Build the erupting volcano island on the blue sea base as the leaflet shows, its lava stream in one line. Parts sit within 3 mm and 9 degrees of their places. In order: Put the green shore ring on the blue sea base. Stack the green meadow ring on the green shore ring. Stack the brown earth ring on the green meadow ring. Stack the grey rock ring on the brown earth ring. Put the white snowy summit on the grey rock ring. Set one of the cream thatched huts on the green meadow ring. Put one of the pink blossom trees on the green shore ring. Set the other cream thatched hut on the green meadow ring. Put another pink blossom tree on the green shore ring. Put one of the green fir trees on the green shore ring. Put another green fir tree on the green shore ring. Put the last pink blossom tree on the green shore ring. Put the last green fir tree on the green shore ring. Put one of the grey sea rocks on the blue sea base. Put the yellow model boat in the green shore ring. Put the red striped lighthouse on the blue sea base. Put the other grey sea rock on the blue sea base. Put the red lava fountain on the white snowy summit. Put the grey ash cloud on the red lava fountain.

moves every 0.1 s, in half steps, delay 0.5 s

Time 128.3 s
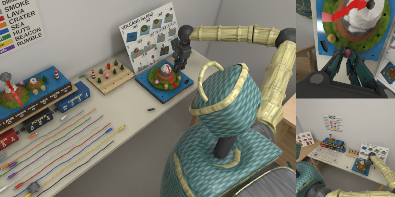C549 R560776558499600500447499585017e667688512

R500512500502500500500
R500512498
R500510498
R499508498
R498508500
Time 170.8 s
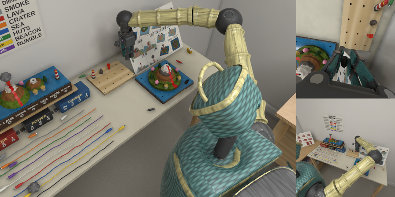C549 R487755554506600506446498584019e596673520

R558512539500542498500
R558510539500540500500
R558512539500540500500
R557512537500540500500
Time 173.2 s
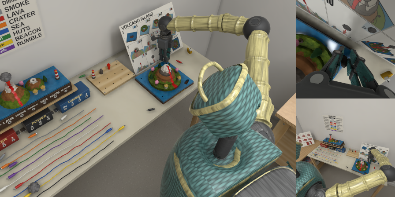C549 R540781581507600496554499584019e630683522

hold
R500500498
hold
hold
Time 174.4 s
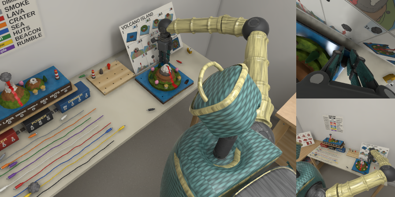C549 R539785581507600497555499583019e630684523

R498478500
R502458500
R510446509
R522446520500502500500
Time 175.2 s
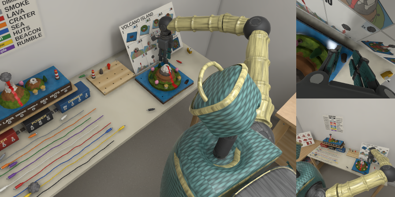C549 R540779582507600497555499584034e631683522

R577506571503532503500
R576508568505530503500
R578510569506530501500
R574512566506530501500
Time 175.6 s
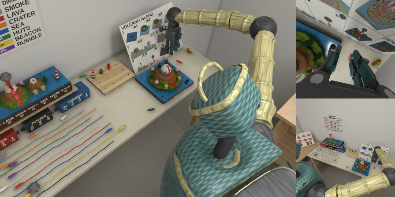C549 R552772592504600497564500577034e637681520

R560518556504522501500
R544522540502512500500
R521526522
R507526506
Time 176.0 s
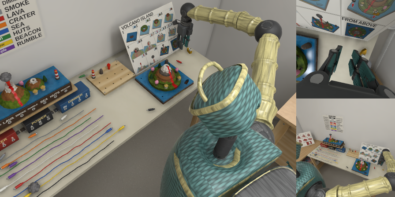C549 R569773607500600498581501559031e644685520

R498514500
hold
R499498498502500500500
hold
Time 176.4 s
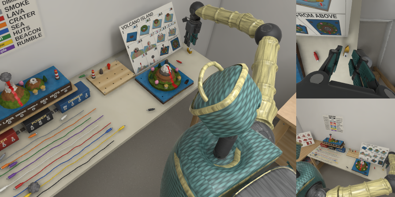C549 R582778618499600500588501547031e646690521

hold
hold
hold
hold
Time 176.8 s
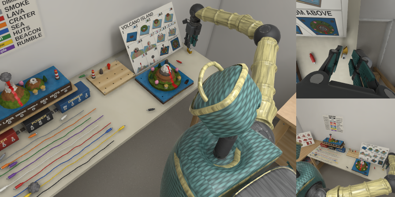C549 R582781618499600500588500547031e646692521

R496498499
hold
R499498498
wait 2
R498508500
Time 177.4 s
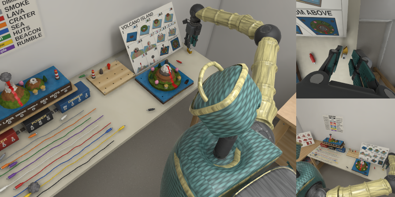C549 R582781618499600501588500547031e646692521

R498518500
R500524498
R500524498
R500518498
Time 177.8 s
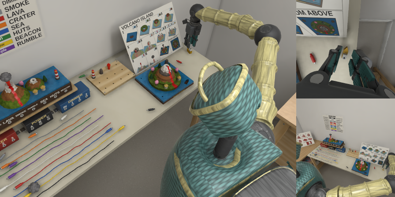C549 R582781618499600501588500547031e646692521

R498510500
R499506498
hold
hold
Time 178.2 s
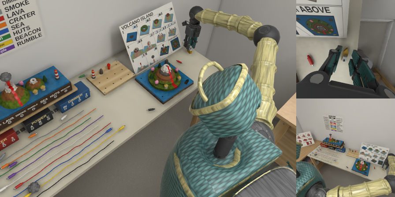C549 R582786618499600500588500547031e645694522

R500498500500500500477
hold
hold
hold
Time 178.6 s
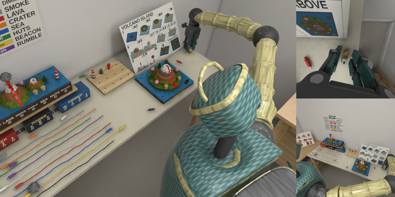C549 R582788618499600501588500547031e645694522

R499496498
R499484498
R500470494
R497464472500504500500
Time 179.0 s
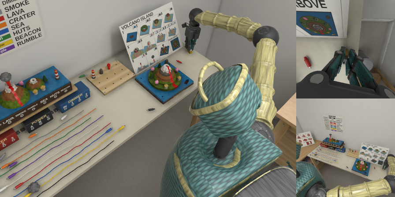C549 R582788618499600500588500547012e645695522

R492466449500510500500
R493474430500520500500
R491480421498530500500e541464475
R490486417498534500500
R490488417498536500500
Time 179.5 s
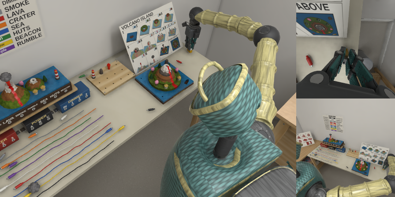C549 R582785618499600501588500547012e646693521

R490490417498536500500
R492490418498536500500
R490490417498536500500
R490490417498534500500
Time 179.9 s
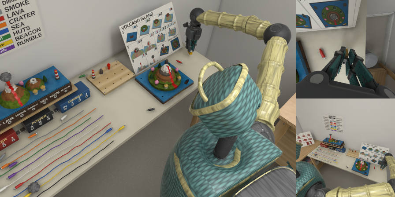C549 R580779604499600501594500534012e655686516

R489490419498534500500
R491492419498536500500
R491490419498536500500
R490492417498536500500
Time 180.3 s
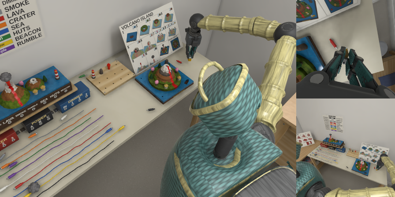C549 R577777584500600502600500504012e665679510

R490494417498534500500
R490498417498530500500
R491504428498520500500
R493510445498510500500
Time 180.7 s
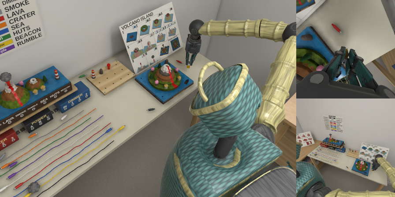C549 R575775567500600501597501478012e671676505

R497520470
R498524491500502502500
R500516500
R500504500500500500500
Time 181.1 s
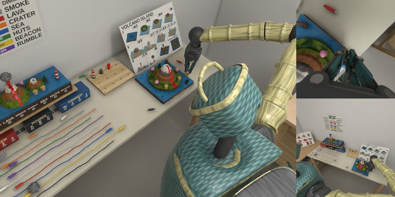C549 R573774551500600501590501457012e674673502

hold
hold
R498506500
R498510500500498500500
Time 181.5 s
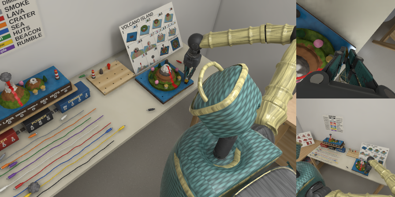C549 R572778544500600501588501453012e674673502

R499512498
R499510498
R500510498
R500508500
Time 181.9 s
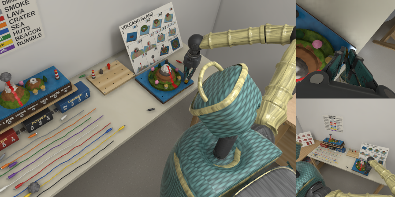C549 R572779544500600500588501453012e674674502

hold
hold
hold
hold
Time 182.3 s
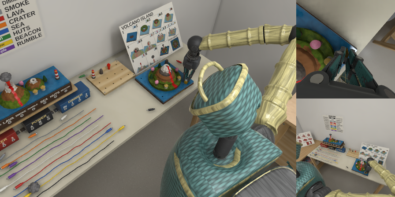C549 R572781543500600500589501453012e673674503

R499504498
R499510498
R499510498
R499506498500500500512
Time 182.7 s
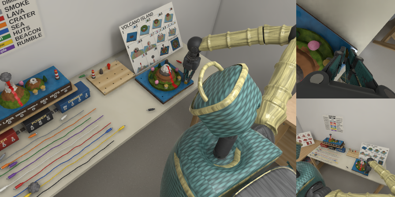C549 R572783544500600500588501453012e673674503

hold
hold
R500498500
R500496500
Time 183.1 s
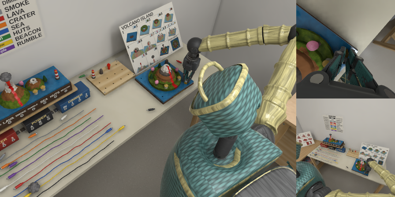C549 R572784544500600501589501453012e673675503

R498478500e512502495
R496454499e513494489
R490426500
R477408501
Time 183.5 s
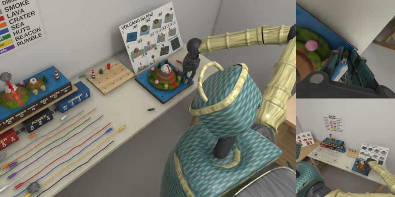C549 R572784543500600501589501454024e672675504

R457406500500492500500
R439416497500482500500
R422438497500474500500
R412462499498466500500
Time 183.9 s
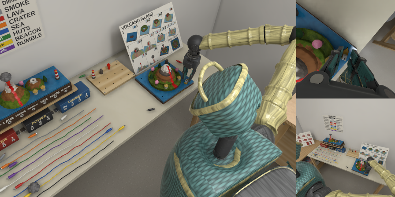C549 R571778544499600501589501453024e674674502

R405486499498462500500
R405502499500464500500
R405506499502464500500
R404506497501462502500
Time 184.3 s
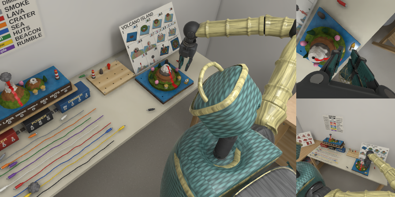C549 R559757544499600501593501464024e666664502

R404508497500462502500
R405510499500462500500
R403510501500462502500
R403508499501462502510
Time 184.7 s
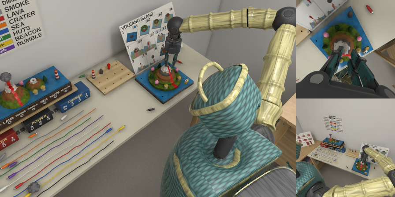C549 R540756544500600500599500488024e651660507

R405508499501464502500
R405508499501464502500
R403508499500462502500
R403508499500462500500
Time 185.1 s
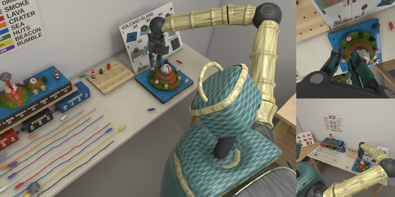C549 R517757544500600500598500521024e626661514

R405510501502462500500
R403510499501462502500
R403508499501462502500
R405508499502464500500
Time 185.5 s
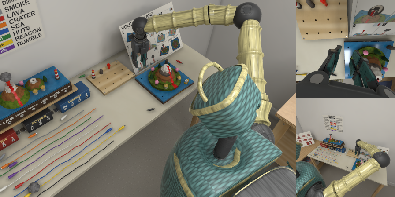C549 R498758544500600500590500544034e612663516

R405508499502464500500
R405510499501462502500
R405514499500464502500
R403518501500466502500
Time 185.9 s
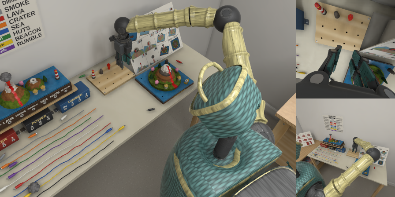C549 R474760544500600500571500571034e587671518

R407528500502476500500
R420540499504486501500
R451556500
R483566502501498502500
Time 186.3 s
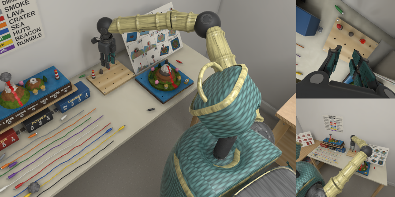C549 R456762544500600500551500586034e572676516

R499560504
R501544502
R500524500
hold
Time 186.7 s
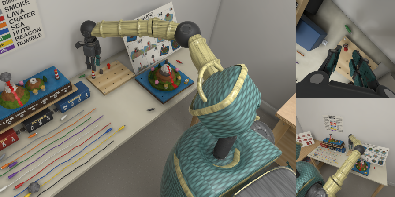C549 R437769544500600500537500593034e552687512

hold
hold
hold
hold
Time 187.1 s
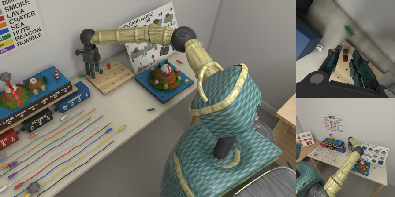C549 R436781545499600500536500593034e549694512

hold
R502500500
hold
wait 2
R500510498
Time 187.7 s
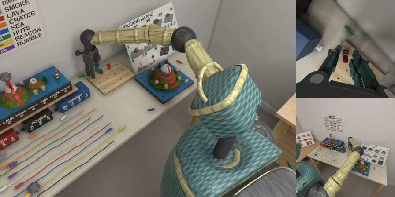C549 R437781545499600500536500593034e549695512

R500520498
R500522498
R500516500
R500510500
R500506500
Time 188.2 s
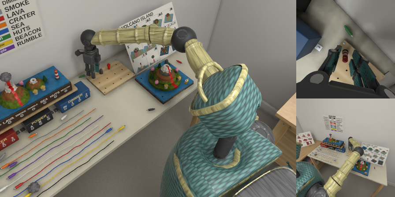C549 R437781545499600500536500593034e549695512

hold
R500500498500500498475
hold
hold
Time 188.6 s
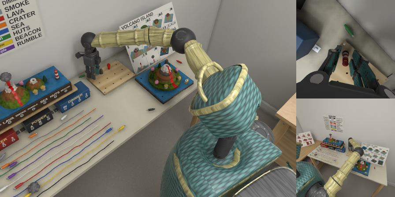C549 R437785545499600500536500593034e549697513

hold
R500498500
R500482500500500500496
R500466500
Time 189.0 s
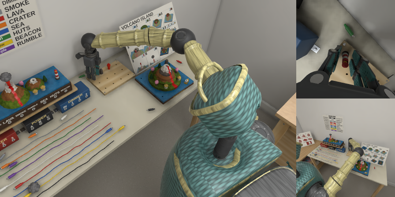C549 R437786545500600500536500593031e549697512

R504458499
R516458496
R543466486500498500500
R574476477
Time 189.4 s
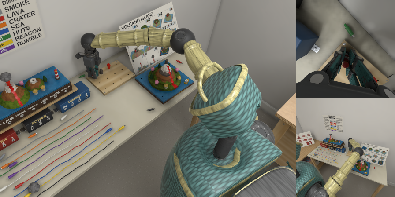C549 R437786545500600500536500593012e548697512

R594484472498496500500
R603490468498492500500
R605496466498492500500
R607496467498492500500
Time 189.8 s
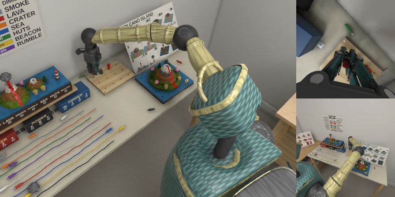C549 R439777544500600501536499593012e551692513

R607496467497492497500
R607498467497492497500
R605498466499492498500
R608498465499492498500
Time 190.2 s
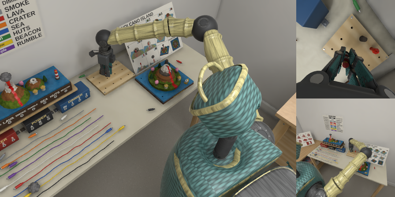C549 R462774536499600502531499595012e577681519

R607496467499492498500
R607496467498492500500
R605498466498492500500
R605498466499492498500
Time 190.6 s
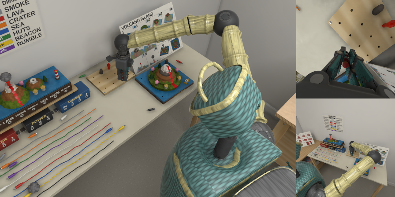C549 R486774528499600501525499597012e599675521

R605500466499492498500
R603504466499494498500
R587508472500496498500
R567516479
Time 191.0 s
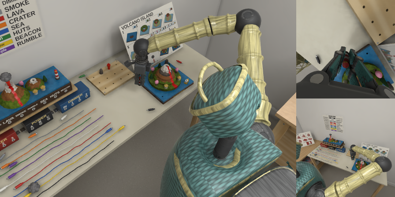C549 R509773520498600501519499598012e622673520

R535524490499498498500
R511528497
R500518498
hold
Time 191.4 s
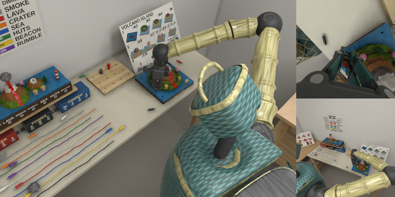C549 R528773514499600501515499599012e639673517

hold
R500500500
hold
hold
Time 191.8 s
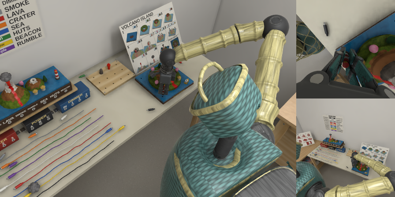C549 R535779512500600500514500599012e646676516

R499504498
R499510498
R500512500502502500500
R500510500
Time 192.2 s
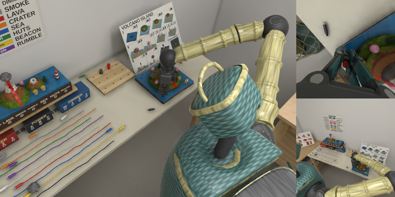C549 R535779512500600500514500599012e646676516

R500510500
R498510500
hold
hold
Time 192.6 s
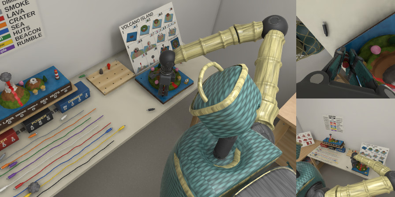C549 R535781512500600501515499599012e646677516

hold
R500504498
R500510500
R500508500
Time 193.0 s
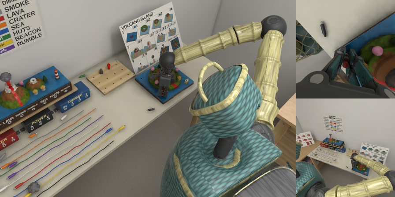C549 R535783512499600501515499599012e645677517

R500504500500500500518
hold
hold
hold
R499496498
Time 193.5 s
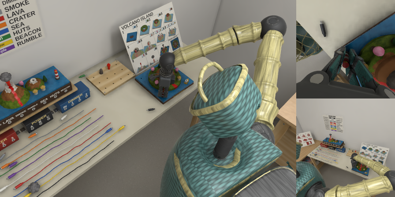C549 R535784512499600501515499599012e645678517

R499480498
R500458500
R500436500e519482488
R500422500
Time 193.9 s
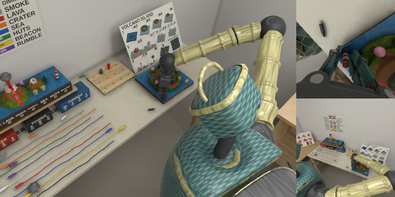C549 R535784512499600501515499599030e645678517

R498434500
R498456500
R498478500
hold
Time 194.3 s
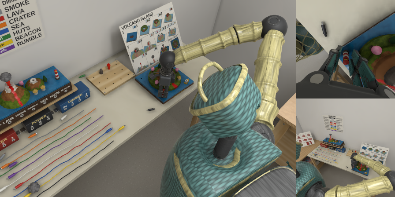C549 R535780512499600501515499599030e646676516

hold
hold
B500500505
B500500518
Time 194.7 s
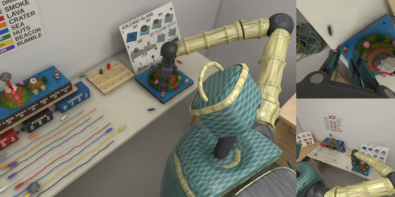C549 R535766512499600501515499599030e649672513

B500500534
R494500499 B500500549
R494500499500498500500 B500500559
B499500563
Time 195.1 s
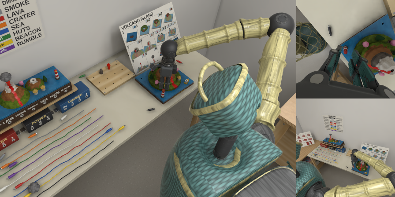C549 R534765511499600501514499599030e649671514

B499500560
B500500552
B500500538
B500500521
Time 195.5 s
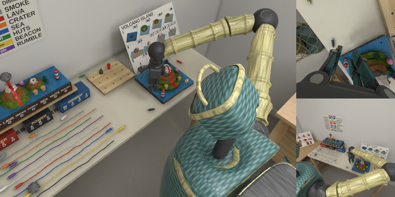C549 R512765505499600501500499600030e626671523

R504498499
R506498501500502500500
hold
hold
